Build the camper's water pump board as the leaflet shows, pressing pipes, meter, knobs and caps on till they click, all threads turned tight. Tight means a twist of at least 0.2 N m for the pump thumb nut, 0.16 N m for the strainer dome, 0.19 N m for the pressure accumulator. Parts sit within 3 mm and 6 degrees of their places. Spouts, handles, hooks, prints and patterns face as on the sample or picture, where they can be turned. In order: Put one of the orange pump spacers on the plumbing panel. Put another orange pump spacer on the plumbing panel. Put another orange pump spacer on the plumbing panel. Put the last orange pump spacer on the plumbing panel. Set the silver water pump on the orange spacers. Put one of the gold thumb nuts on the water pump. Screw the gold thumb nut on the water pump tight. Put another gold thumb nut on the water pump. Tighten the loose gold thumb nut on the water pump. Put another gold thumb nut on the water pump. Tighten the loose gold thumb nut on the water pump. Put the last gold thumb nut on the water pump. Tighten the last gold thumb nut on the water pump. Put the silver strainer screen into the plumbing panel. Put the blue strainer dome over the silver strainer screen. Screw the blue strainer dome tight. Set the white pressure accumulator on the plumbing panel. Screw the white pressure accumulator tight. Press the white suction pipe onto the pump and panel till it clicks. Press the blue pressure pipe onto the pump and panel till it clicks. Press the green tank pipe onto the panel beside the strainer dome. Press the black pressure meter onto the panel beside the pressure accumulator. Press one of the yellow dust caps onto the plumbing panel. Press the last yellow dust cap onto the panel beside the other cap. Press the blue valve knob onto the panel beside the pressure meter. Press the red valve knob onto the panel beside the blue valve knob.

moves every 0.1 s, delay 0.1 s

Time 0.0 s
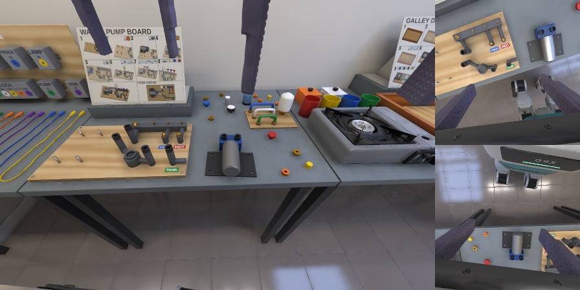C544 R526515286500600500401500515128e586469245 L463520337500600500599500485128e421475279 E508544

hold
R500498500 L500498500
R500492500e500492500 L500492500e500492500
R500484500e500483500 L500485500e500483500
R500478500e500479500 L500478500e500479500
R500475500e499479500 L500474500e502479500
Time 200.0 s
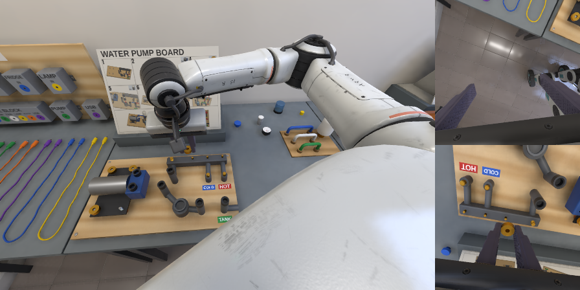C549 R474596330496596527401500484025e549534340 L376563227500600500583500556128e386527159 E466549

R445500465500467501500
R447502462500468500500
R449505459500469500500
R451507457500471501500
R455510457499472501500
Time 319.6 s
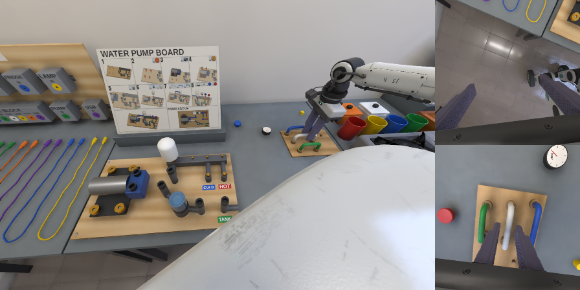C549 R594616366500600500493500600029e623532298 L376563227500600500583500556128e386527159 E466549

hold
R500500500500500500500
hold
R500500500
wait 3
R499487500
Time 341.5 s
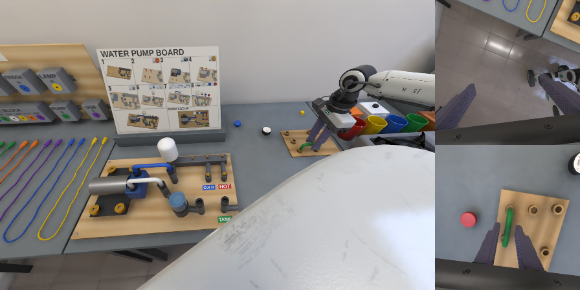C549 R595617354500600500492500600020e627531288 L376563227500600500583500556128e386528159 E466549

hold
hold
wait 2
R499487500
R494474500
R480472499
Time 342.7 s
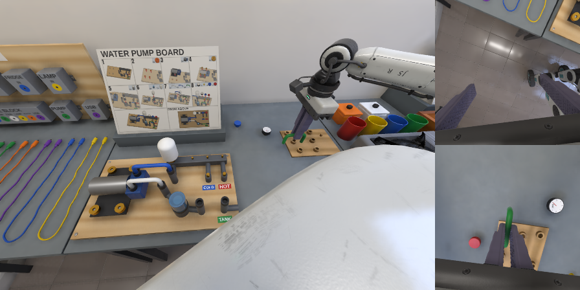C549 R569601351501600500492500600010e624532297 L376563227500600500583500556128e386528159 E466549

R438488479499501501500
R439489474
R441490470
R443491466e464502537
R446492460e460499535
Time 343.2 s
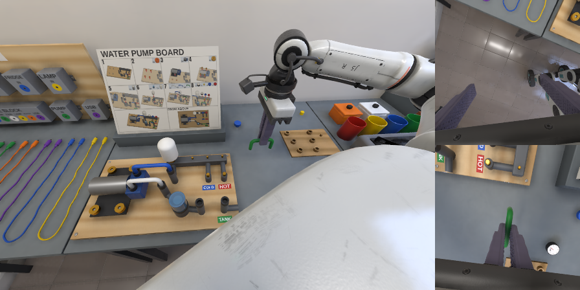C549 R535595337501600499493501600010e609536317 L376563227500600500583500556128e385528159 E466549

R449493456499500501500e455497533
R453495453
R456496450
R460497446498500501500
R464499446
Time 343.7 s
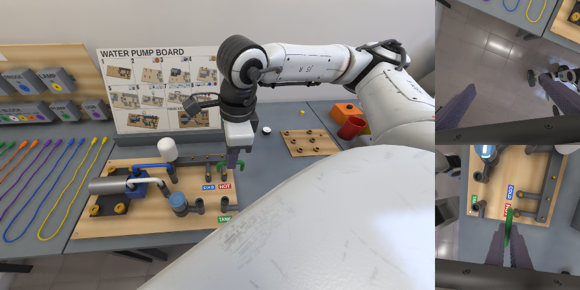C549 R508591311501600499492501600010e581535335 L376563227500600500583500556128e385527159 E466549

R472503456
R482506468
R491504483
R497501495499501500500
R500500500
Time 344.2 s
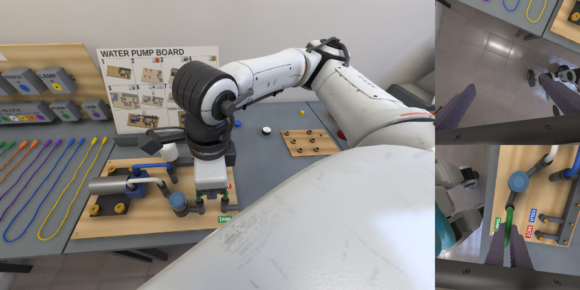C549 R498592293500600498492502600010e556535340 L376563227500600500583500556128e386527159 E466549

hold
hold
hold
R500506500502500500500
R500512500503500500500
R500514499
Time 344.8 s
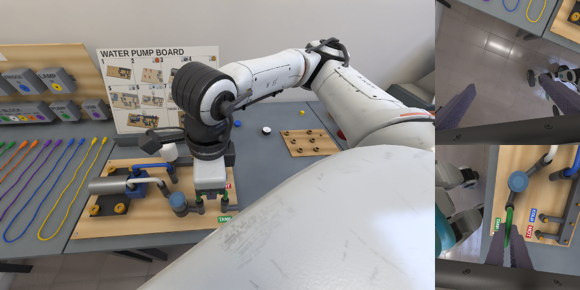C549 R497593293500600499493501600010e556536340 L376563227500600500583500556128e385527159 E466549

R500513499501500501500
R500511500
R500510501
R500510500e502503500
R500514500e502505500
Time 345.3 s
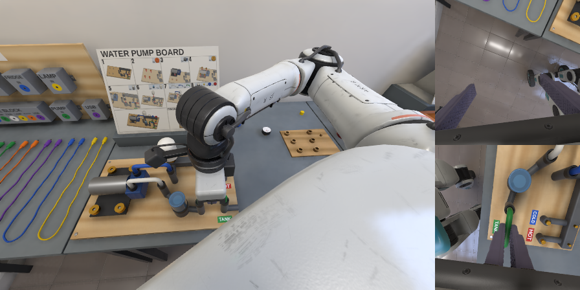C549 R497599293500600501493499600010e555539340 L376563227500600500583500556128e385528160 E466549

R500518500e502507500
R500520501e502512499
R501519501e502511499
R501517501499500499500
hold
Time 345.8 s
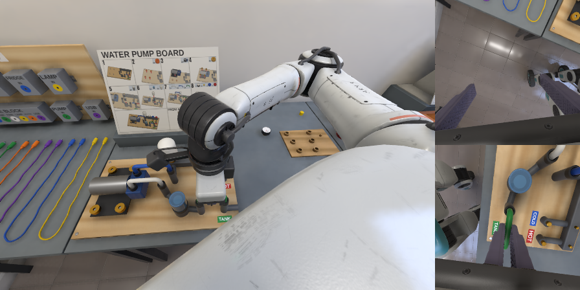C549 R497601293499600501493499600011e555540341 L376563227500600500583500556128e385528160 E466549

hold
R501506500
R501500500
R501499500
hold
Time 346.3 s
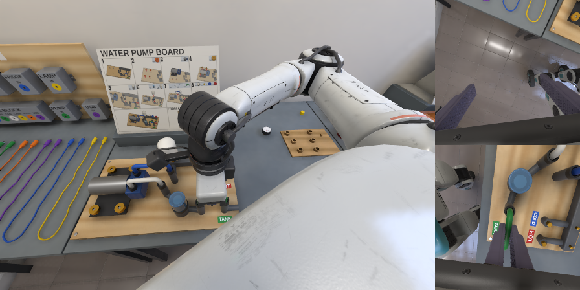C549 R497601293499600501493499600010e556539340 L376563227500600500583500556128e386527159 E466549

hold
hold
R501498500500500499514
hold
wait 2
R500498501
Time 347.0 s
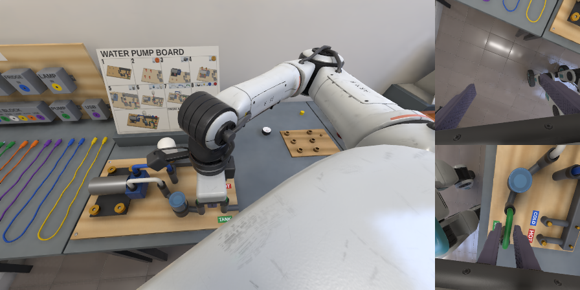C549 R498601293499600501493499600024e555539340 L376563227500600500583500556128e385527159 E466549

R501488504
R504478510500500500537
R510477525
R517483541
R523494553
